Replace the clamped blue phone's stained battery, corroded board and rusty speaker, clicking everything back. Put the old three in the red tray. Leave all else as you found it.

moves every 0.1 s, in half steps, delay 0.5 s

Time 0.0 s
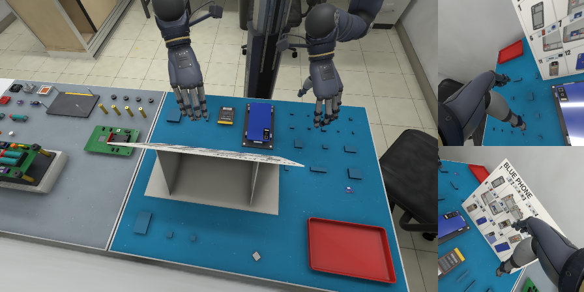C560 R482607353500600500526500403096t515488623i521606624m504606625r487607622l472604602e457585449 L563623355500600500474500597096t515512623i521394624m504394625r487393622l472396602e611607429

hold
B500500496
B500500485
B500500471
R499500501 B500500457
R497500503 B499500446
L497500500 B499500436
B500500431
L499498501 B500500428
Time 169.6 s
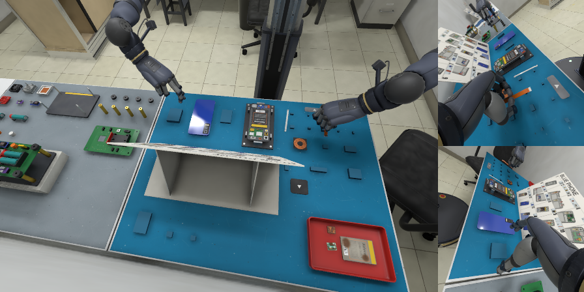C560 R451633385501600500584499446095t515492624i524601626m506602625r490540566l479539560e435575472 L578644356500600507600501490000t518464606i519446608m506456566r490459560l478460554e668567383

L398502529500496503500
L405512528500496503500
L419524525500496503500
L452536516
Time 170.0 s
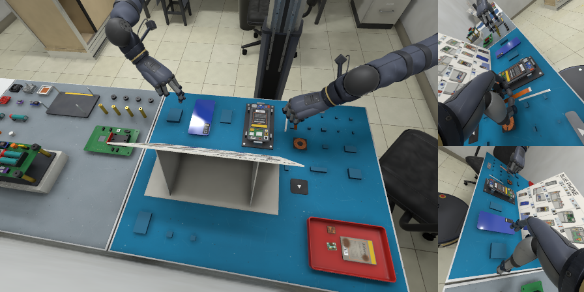C560 R452633385501600500584499446095t515492624i524601626m506602625r490540566l479539560e435575472 L555644362498600507600503494000t518464606i519446608m506456566r490459560l478460554e655581381

L481540507
L499526501
hold
L501502499
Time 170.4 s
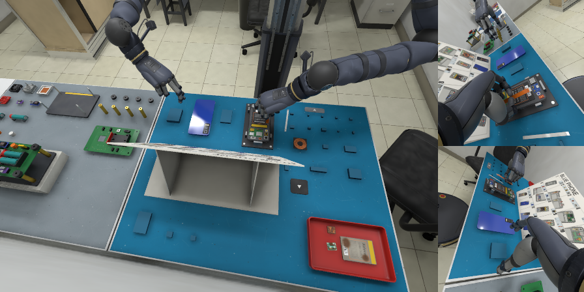C560 R451633385501600500584499446095t515492624i524601626m506602625r490540566l479539560e435575472 L533645369496600508600504497000t518464606i519446608m506456566r490459560l478460554e638593381

hold
hold
hold
hold
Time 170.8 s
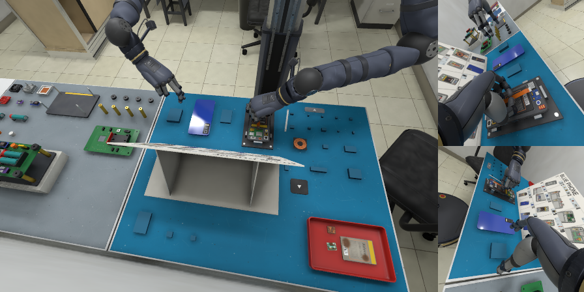C560 R451633385501600500584499446095t515492624i524601626m506602625r490540566l479539560e435575472 L529652371496600508600505498000t518464606i519446608m506456566r490459560l478460554e632597383

L501508499
L502516496
L500516497
L499510499500502500500
L500506500
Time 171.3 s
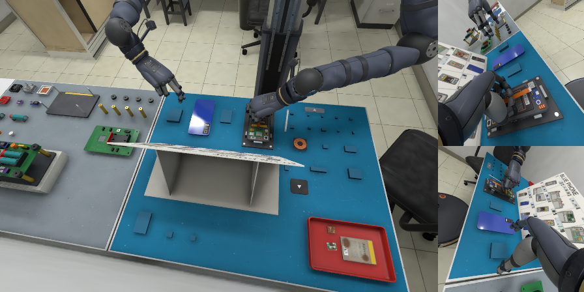C560 R451633385501600500584499446095t515492624i524601626m506602625r490540566l479539560e435575472 L529652370495600507600505498000t518464606i519446608m506456566r490459560l478460554e632597383

hold
hold
Lt500498499i500501499m500500501r500499500
Lt500505501i499492500m500501503r500500502l501500502
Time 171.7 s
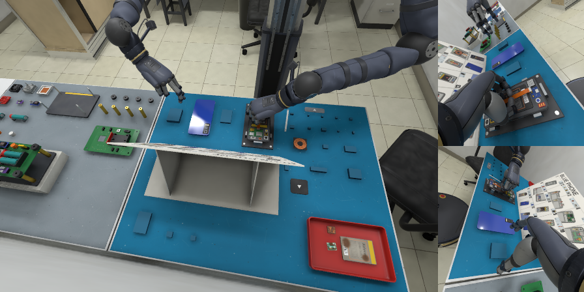C560 R451633385501600500584499446095t515492624i524601626m506602625r490540566l479539560e435575473 L529655370495600508600505498000t518464606i519446608m506456566r490459560l478460554e631597383

Lt499513501i498482500m500500506r500501504l501502503
Lt499516501i497480500m500500503r500500504l501502504
Lt499514500m500500505r500499503
Lt499513501r500500502l500500502
Lt499510500r500500502
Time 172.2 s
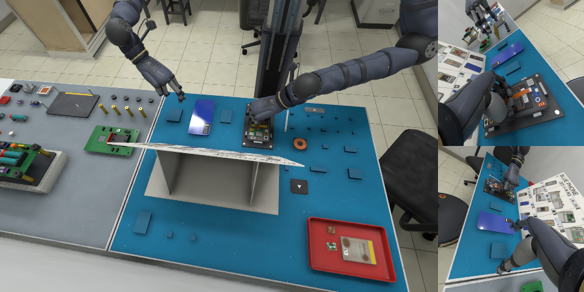C560 R451633385501600500584499446095t515492624i524601626m506602625r490540566l479539560e435575472 L529655370495600507600505497000t518464606i519446608m506456566r490459560l478460554e631597383

Lt499508500
Lt500506500r500500501l500500501
hold
L503502500t501503499
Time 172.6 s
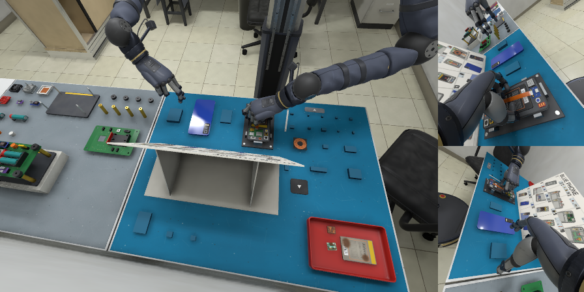C560 R451633385501600500584499446095t515492624i524601626m506602625r490540566l479539560e435575473 L529655370496600508600505497020t517476606i517427608m506456571r490459564l479462558e631597383

L504500499
L503496500t502501499
L501492501t502500499
L500490500500490500500t501498499
L501494499500476500500t500497499
